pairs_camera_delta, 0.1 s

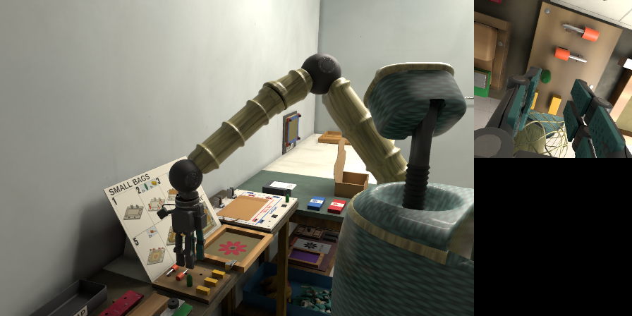R -127 269 1004, 2 97 26, 43 -24 87, 41. Camera 595, -1 -97 -25

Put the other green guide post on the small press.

position x=-6 y=+5 z=-8 rotation rx=-0.4 ry=-0.1 rz=+0.4
